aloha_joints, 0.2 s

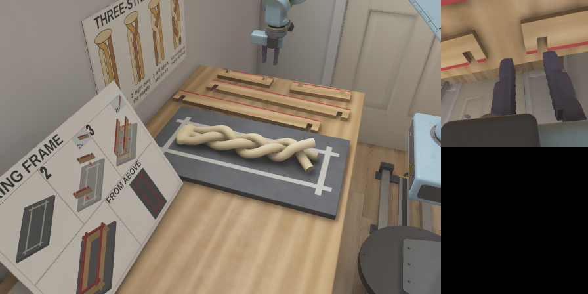R joints 24 45 23 82 -37 67 -103, 640 -114 108, -1 0 -100, 100 -4 -1, 26. Torso joints 498. Base. Camera 387 1073 687, 27 -74 -62, -94 -35 0
[0.424, 0.792, 0.393, 1.433, -0.652, 1.162, -1.801, 0.36, 0.498, 0.000, 0.000, 0.000]

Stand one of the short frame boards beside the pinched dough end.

[0.422, 0.791, 0.393, 1.434, -0.652, 1.162, -1.800, 0.36, 0.498, 0.000, -0.045, 0.002]
